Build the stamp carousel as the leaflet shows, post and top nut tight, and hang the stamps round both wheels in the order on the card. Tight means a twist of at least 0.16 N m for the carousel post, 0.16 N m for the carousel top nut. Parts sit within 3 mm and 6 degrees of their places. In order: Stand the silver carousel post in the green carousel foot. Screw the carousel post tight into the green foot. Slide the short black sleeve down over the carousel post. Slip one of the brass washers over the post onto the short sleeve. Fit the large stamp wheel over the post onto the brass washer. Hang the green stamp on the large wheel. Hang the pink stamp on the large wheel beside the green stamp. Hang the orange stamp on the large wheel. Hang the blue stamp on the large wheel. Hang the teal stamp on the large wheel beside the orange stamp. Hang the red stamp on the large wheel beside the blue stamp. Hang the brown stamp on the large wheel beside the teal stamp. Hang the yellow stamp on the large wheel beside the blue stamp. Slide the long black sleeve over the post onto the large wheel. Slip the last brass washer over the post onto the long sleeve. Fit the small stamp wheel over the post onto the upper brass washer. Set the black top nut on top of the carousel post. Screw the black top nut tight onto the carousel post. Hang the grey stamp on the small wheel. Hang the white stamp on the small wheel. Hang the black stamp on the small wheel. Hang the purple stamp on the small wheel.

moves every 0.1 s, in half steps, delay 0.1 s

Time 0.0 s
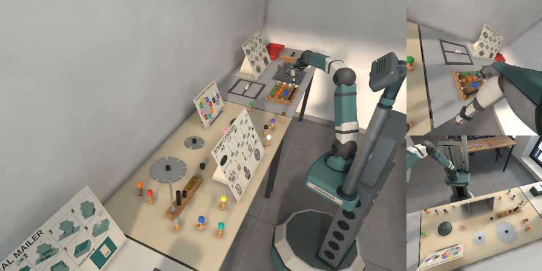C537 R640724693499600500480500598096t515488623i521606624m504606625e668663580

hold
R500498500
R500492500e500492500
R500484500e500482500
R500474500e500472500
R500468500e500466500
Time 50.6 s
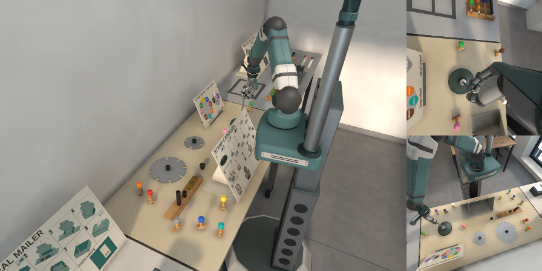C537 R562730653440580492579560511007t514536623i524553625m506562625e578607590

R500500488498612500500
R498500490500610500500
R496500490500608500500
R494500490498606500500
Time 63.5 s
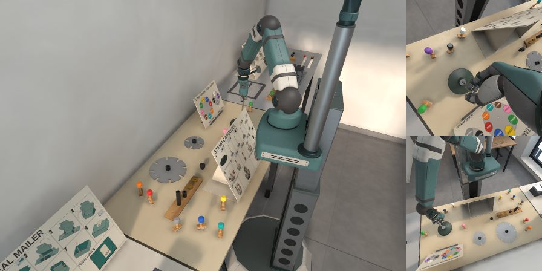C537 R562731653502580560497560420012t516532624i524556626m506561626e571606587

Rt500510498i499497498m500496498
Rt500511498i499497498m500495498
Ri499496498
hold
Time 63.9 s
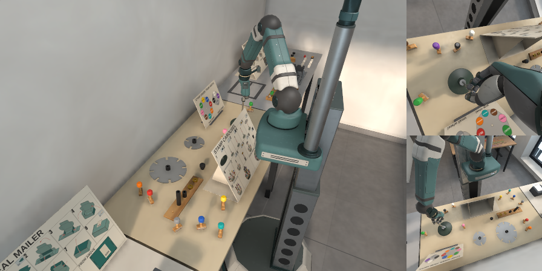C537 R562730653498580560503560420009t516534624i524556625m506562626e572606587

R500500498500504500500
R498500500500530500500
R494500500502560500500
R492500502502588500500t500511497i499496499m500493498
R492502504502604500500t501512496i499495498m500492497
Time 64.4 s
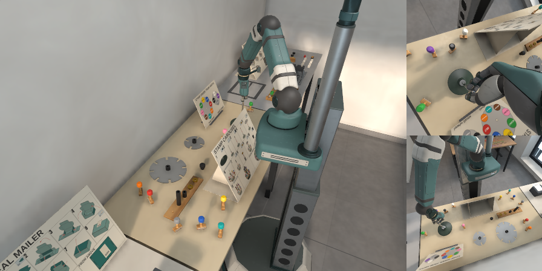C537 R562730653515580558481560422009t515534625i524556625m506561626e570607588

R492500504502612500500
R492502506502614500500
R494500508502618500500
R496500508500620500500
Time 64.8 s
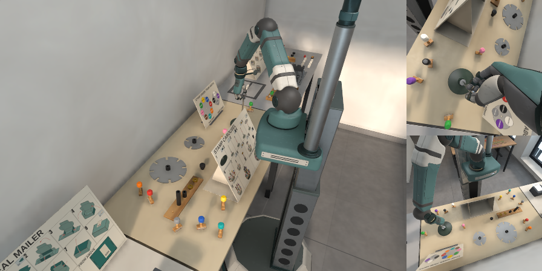C537 R561731653552580530431560459008t515535624i524555625m506561626e569611591

R500500508500620500500
R502500508502620500500
R504500508502622500500
R506500508500624500500
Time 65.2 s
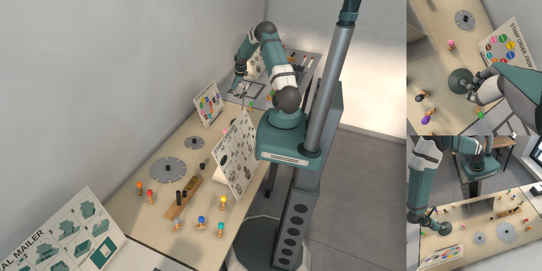C537 R561730654557580481424560525008t515535624i524555625m506561626e571615594

R506500508500626500500
R508500506500626500500
R510500504500624500500
R510500502500624500500t501508498i498496499m500496498
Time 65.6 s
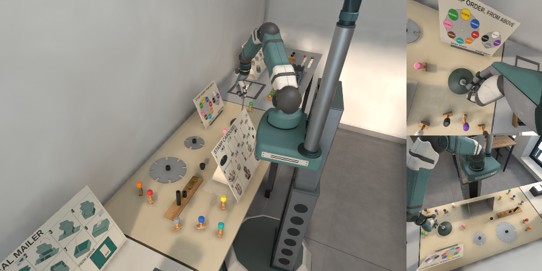C537 R562731653521580444471560575006t515536624i525555625m506559625e575615595

R510500500500622500500t501506498i498497499
R510500498500622500500
R510500496498622500500
R508500494498620500500
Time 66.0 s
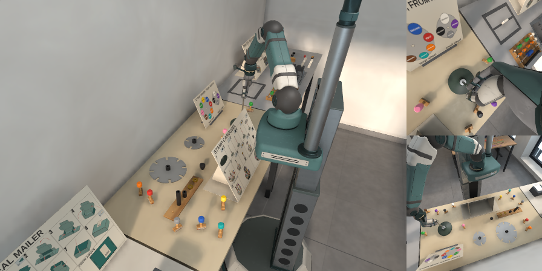C537 R562731653471580448538560570006t515536623i524556625m506559625e578612593

R508500492498618500500
R506500490500616500500
R504500490500614500500
R502500488498614500500t501508498
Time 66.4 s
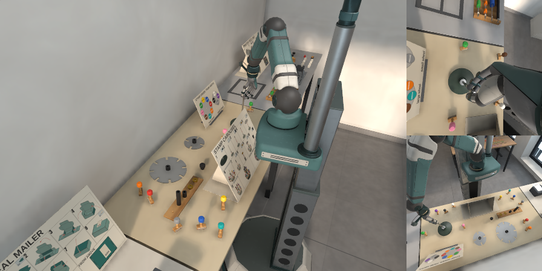C537 R562731653441580486578560519007t515536623i524556625m506559625e578607590

R500500488498612500500m500496499
R498500490498610500500t502509498i499496499
R496500490498610500500t502510497m500495498
R496500490500606500500i499495498
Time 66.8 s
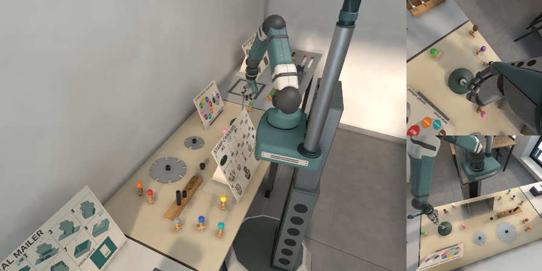C537 R562731653449580532568560458006t514536624i524555625m506559625e576605588

R496500492500592500500
R496500492500572500500
R498500494498540500500
R500500496500516500500
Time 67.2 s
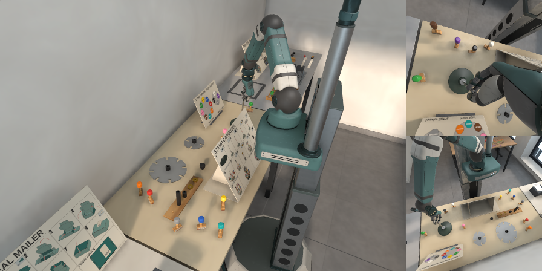C537 R562731654475580555533560427003t512537623i524554624m506558624e573605587

R502500496500502500500
hold
hold
hold
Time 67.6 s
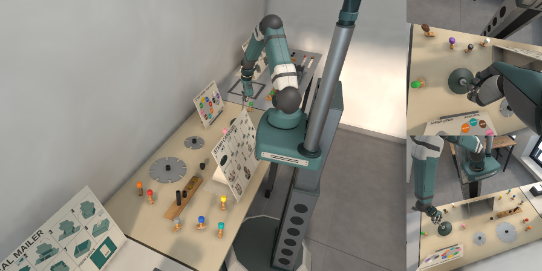C537 R562731654477580555531560426004t512537623i524554624m506558624e573605587

Rt503504499i499501500m500500499
Rt503495501i500509501m500506501
Rt503489501i500512500m501510501
Rt502488501i501513501m501510502
Rt502491501i499509501
Rt500496500i499504500m500502500
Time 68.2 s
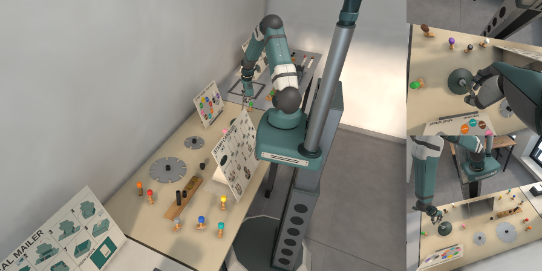C537 R562731653477580555531560426028t515525624i525568625m507568625e573605587

Rt500499500i499501500
Rt500501500
Rt500501500
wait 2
R500492500
R500482500
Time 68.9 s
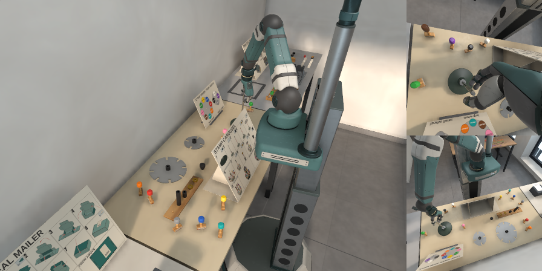C537 R562730653477580555531560426029t515525624i524569625m507569625e574605587

R500468500
R500458498500498500500t500494500i500506500m500506500
R506456498504488500500t500490500i500510500m500510500
R514462496510474502500i500508500
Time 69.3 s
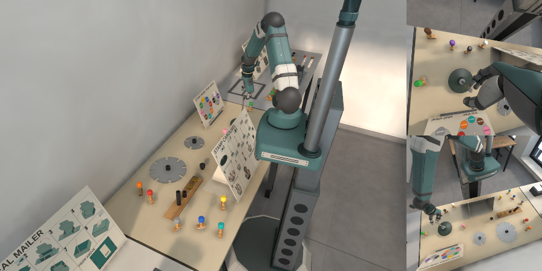C537 R562723653475579556533561428039t515520624i524574626m507574625e575600582

R522478494516456500500t500495500
R528494492520442498500
R532508490524432494500
R534514492528426490500
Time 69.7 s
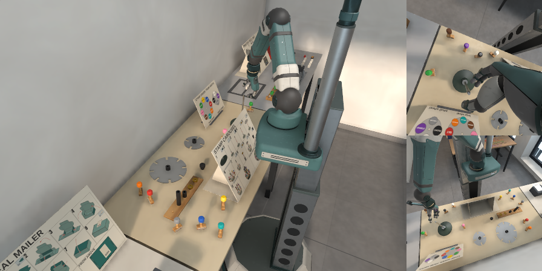C537 R566720651455572552557569454048t515515624i524578625m507579625e579595578

R532518492530424484500
R530522494530424480500
R528528494530426476500
R526532496530426470500
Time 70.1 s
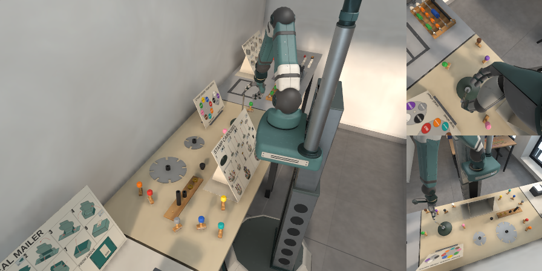C537 R572725649439570538577564506048t515515624i524578625m507579625e583596579

R522538496530424466500
R518544498528426462500
R510556498528426458500
R502570500528428454500
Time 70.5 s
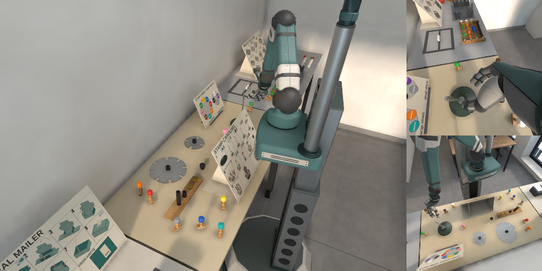C537 R575734648444580521573536558048t515515624i524578625m507579625e586601585

R494590502526430454500
R484602506524438458500
R478604508518452468500
R474598508514464476500
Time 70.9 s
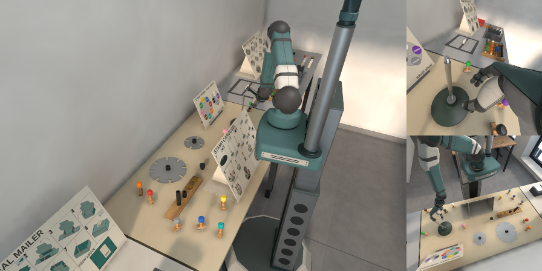C537 R574754649462591514547506588048t515515624i524578625m507579625e584619598

R478574506508478486500
R486548504504490494500
R492522502
hold
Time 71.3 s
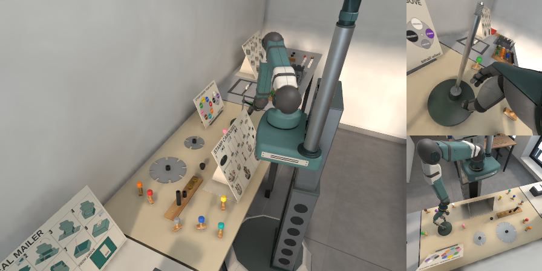C537 R570765650466593513537500593048t515515624i524578625m507579625e581630603

hold
R500500500
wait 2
R494506502500498500500
R486512504
R476522508500494500500
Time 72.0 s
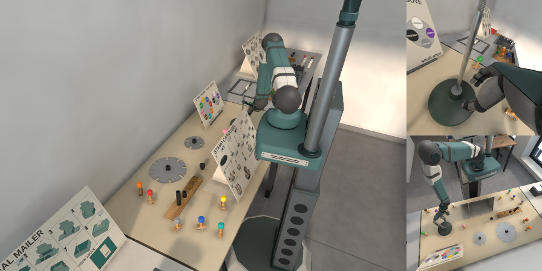C537 R570766650466593513537500593048t515515624i524578625m507579625e581631603

R470530510500494500500
R470532510500494500500
R474526510502494500500t500507500i500495500m500495500
R482516508502496500500
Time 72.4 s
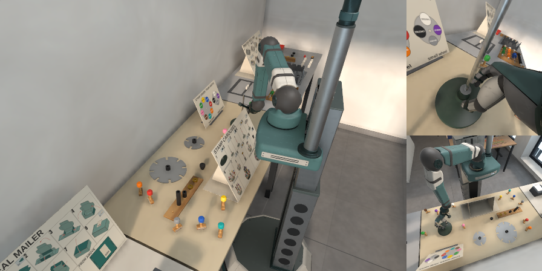C537 R564772652466593512533500594048t515515624i524578625m507579625e577637605

R488510504t500506500i500495500m500495500
Rt500505500i500495500m500495500
Rt500504500i500495500m500495500
Rt500504500i500495500m500495500
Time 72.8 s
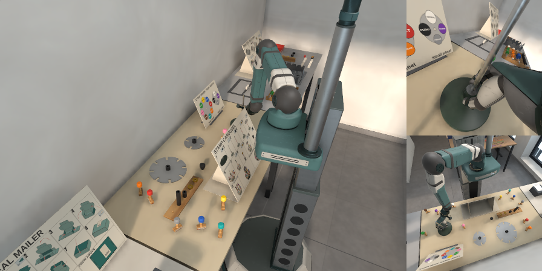C537 R562773653465593512532500595033t515523625i524571626m507571625e576639605

Rt500504500i500495500m500495500
Rt500505500i500495500m500495500
Rt499500500i500494500m500495500
Rt500506498i500496499m500498499
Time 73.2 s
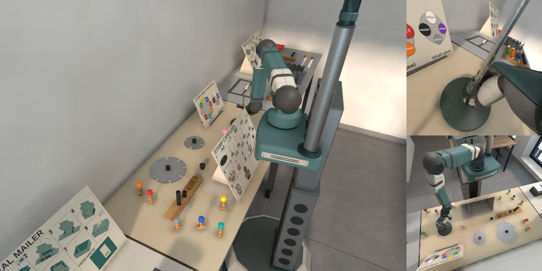C537 R562773653465593512532500595025t515526625i524565626m507566626e576639605

Rt502520494i499491497m499492497
Rt503532488i498486495m499487494
Rt504534486i497483494m499485493
R500500500t503534486i497482494m499484493
hold
R502500500500504502500m500484493
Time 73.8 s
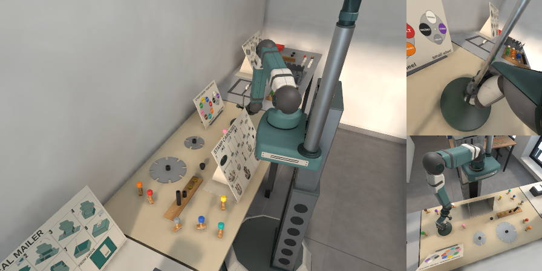C537 R562774653465593512532500595021t515529624i524564626m505565625e576639605

R502500498502508508500
R502502496506516514500
R504502496510520520500
R504502496512524526500
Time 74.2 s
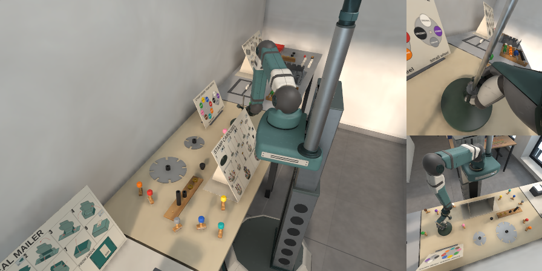C537 R562774653459589519540499591021t514529624i524564626m506565625e576641606

R504504496514526528500
R504504494516524528500
R504504494514520524500
R504504496510514518500t507533486i496482493
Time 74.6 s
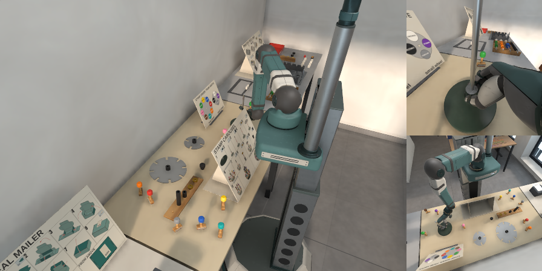C537 R562774653447578534554500584021t513529624i525565626m507566625e577647607

R502502498508510512500
R502502498
R502502498502502504500
hold
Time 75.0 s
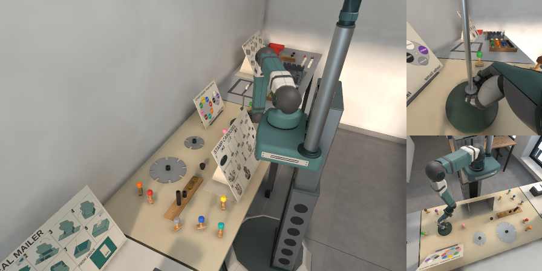C537 R562774653445574539558500582021t513529624i523565626m507566625e577649607

hold
Rt506526491i498485495m499487495
Rt502509498i499495499m500495499
Rt500499500i500501500m500501500
Rt500497500i500503500m500503500
Rt500495500i500505500m500505500
Rt501492500i500508499m500509500
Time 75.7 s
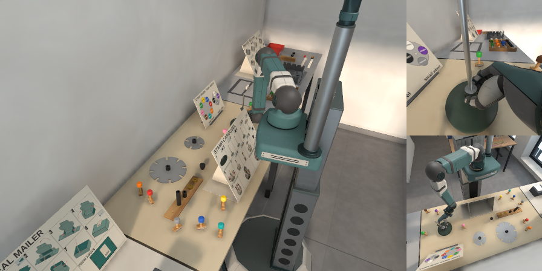C537 R562774653445573539558500582029t513526624i523569626m507569625e577649607

R500498500500500500500t502494500i500506499m500506500
Ri500502499m500501500
R500500502500498498500t501500500
R500500502496494490500
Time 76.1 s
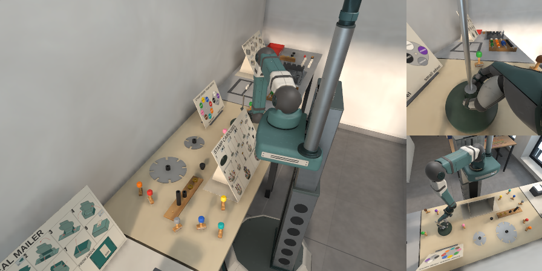C537 R562774653445574539558500582039t515520624i523574625m507574625e577649607

R498498502490486480500
R496494506482474466500
R494494508478464458500t500504500i500496500m500496500
R494494506480466462500
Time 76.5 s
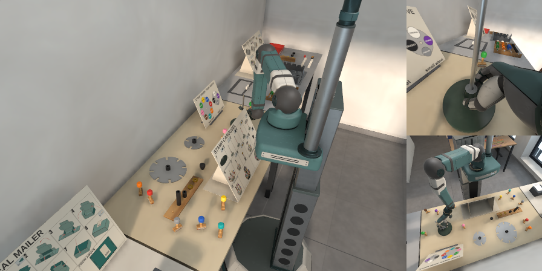C537 R562774653457587522543498590036t515521624i523573625m507572625e576642606

R496496504486474474500t500504500i500496500m500495500
R498496502492486486500t500504500i500496500m500495500
Ri500496500m500495500
Rt500503500i500496500m500495500
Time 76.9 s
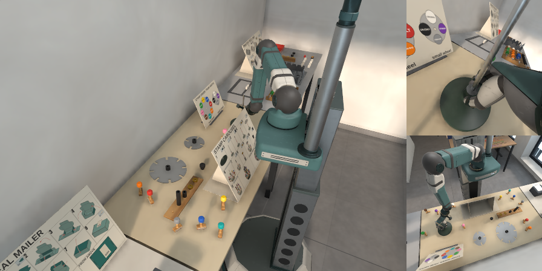C537 R562773653466593511531500595026t515526624i523567625m507567625e576639605

Rt500499500i500495500m500501500
Rt501506499i500498500m499497499
Rt502520494i499492497m499491496
Rt502525492i499490496m499487495
Ri498489496
R500500500502504504500i498489497
R502500498504508508500
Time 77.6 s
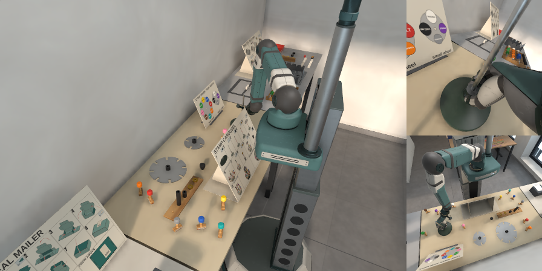C537 R562773653465593511532500595022t515528624i524565625m506565625e576639605

R502502496506516516500m500488495
R504502496510522522500t503525492i499488497m500487495
R504502496512524526500t504528490i498486496m500485494
R504504496514524526500t506530488i498484494m499483492
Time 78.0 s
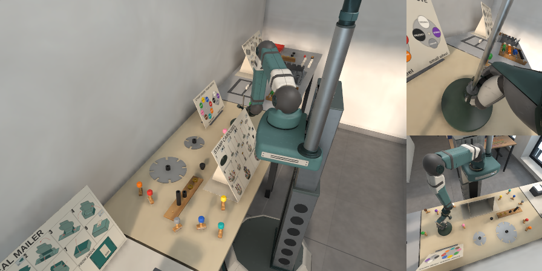C537 R562773653457588521543499590022t513529624i524565626m507566625e576642606

R504504496514522526500t507532487i497483494m499482492
R504504496514520526500
R504504496512514520500
R504502498508510512500
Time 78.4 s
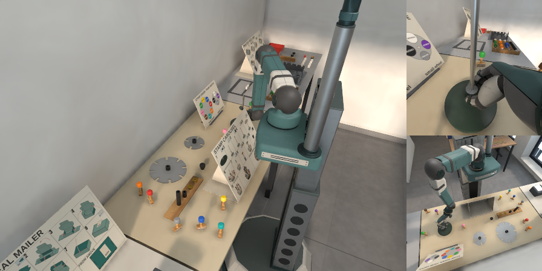C537 R562774653446576536555500583021t512529624i524565626m507566625e577648607

R504502498
hold
Rt509531487i497483493
hold
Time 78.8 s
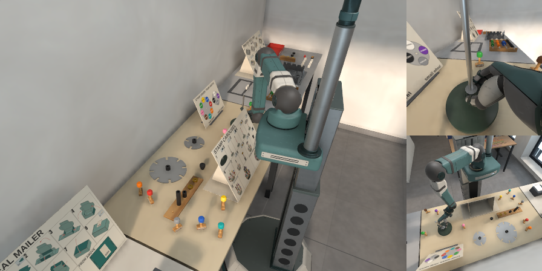C537 R562774653445574539557500582021t513529624i524565626m507566625e577649607

Rt507524492i497487496m498486495
Rt502508498i499495499m499495499
Rt499499500i500501500m500501500
Rt499497500i500503500m501503500
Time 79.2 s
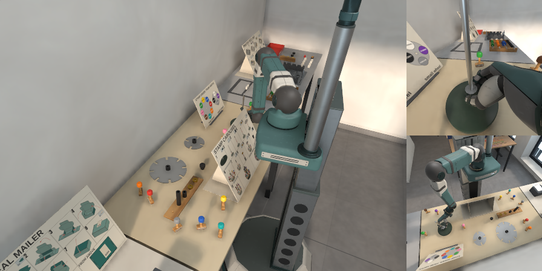C537 R562774653445574539557500582023t513528624i524566626m507566625e577649607

Rt500496500i500505500m501505500
R500500500t501493500i499508499m500508500
Rt502494500i499505499m499504500
Ri500502500
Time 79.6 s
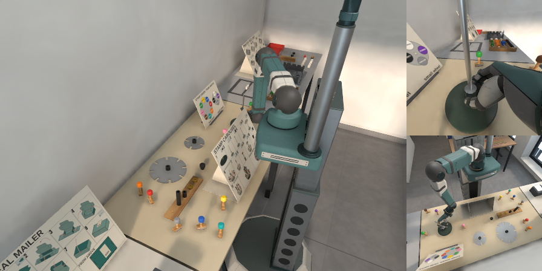C537 R562774653445574539558500582036t513522624i524573625m507573625e577649607

Rt501499500
R498498502496494492500i500499500
R498496502490484480500
R496494506482472464500
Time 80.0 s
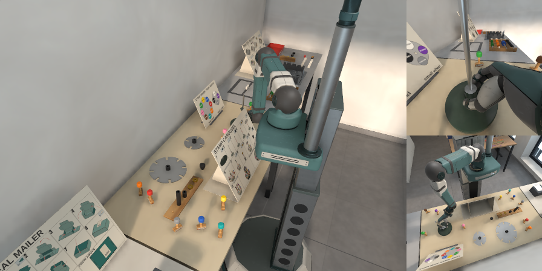C537 R562774653446576536555499583038t515520624i524573625m507573625e577647607

R494494506478464456500t501504501i500495500m500495500
R494496506480466464500
R496496504486476474500t500504500i500495500m500495500
R498498502492486486500t500505500i500495500m500495500
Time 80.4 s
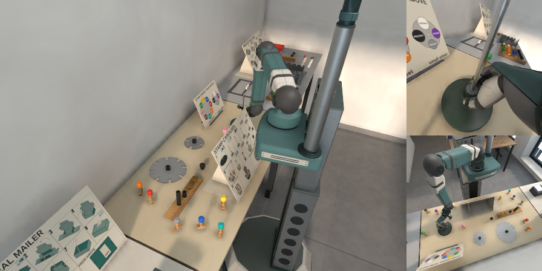C537 R562774653462591515535499594031t515523625i524569625m506569625e576639605

Rt500505500i500495500m500495500
R500500500t500504500i500499500m500498500
Rt500506499i499497499m500497499
Rt501519494i498490497m499491496
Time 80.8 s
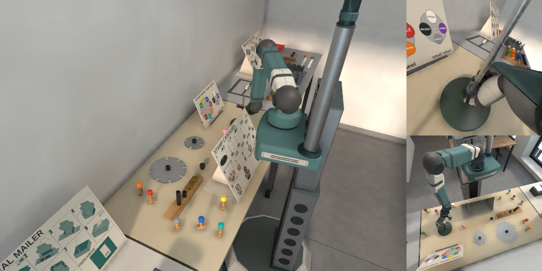C537 R562774653466593511531500595022t515528624i524566625m506566625e576639605

Rt503530488i498484495m499485493
Rt504533486i498482494m499483493
Rt504533486i497482494
R500500500502504504500m499483493
R502500498504510508500
R502502498506516516500
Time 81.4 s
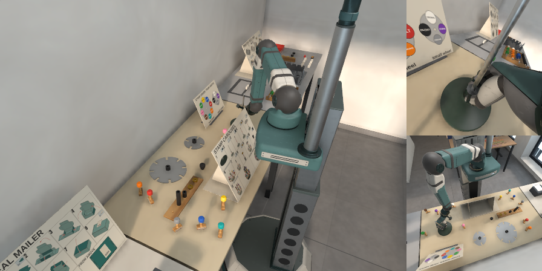C537 R562773653464592514534499594021t514529624i523565625m505565625e576639605

R504502496508522522500
R506502496512524526500
R506504496514524528500
R506504494514524528500
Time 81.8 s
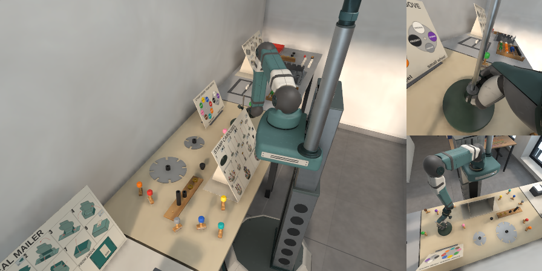C537 R562773653452584527548499588021t511530624i523565626m505566625e576644606

R506504496514520526500
R504504496510514520500t510531487i498481493m501481492
R504504498506510512500
R504504500504506508500
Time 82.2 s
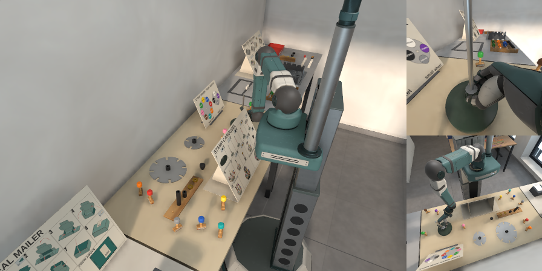C537 R562774653445575538557500582021t511530624i525566626m507566625e577648607

hold
R502500500
hold
Rt508524491i496485495m498485494
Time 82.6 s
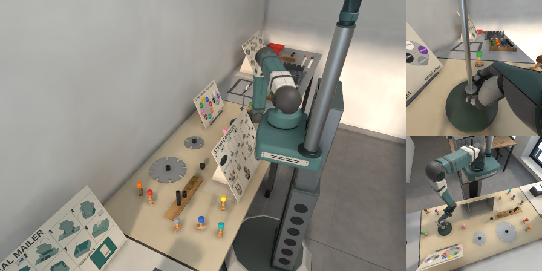C537 R562774653445574539558500582022t512529623i525566626m507567626e577649607

Rt503508498i499495499m499495499
Rt500499500i500501500m500501500
Rt500497500i501503500m501503500
Rt500495500i500505500m501505500
Rt502489500i500510499m500510499
Rt503491500i498508499m499507499
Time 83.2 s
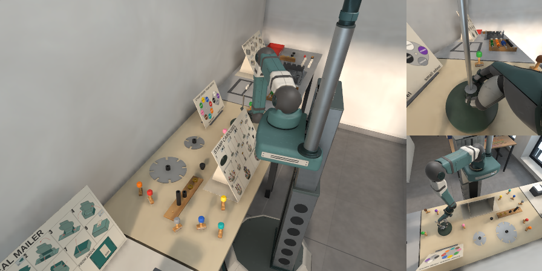C537 R562774653444573539558500582031t512525624i526570626m508571626e577649607

Rt503495501i498504500m499503500
Ri499500500
hold
Rm499499500
hold
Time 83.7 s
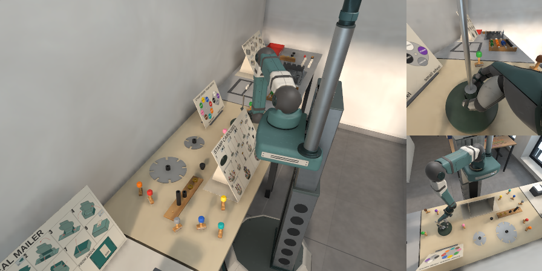C537 R562774653444573540558500581043t515518625i524576626m506576625e577649607

hold
R506498496
R514496490500502500500
R524486482500504500500
R532474476500506500500t500501500i500499500
R532452472500506500500t501506499i499497499m500498499
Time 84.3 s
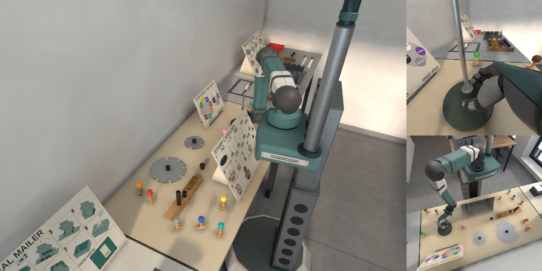C537 R566772650446573541560500580043t515518625i524576626m506576625e579647607

R526428472500506500500t500501500i500499500m500499500
R512400472t500507499i499497500m500497500
R498380468500500500500t500499500i500501500m500501500
R484370462500496500500t500505499i500497499m500498499
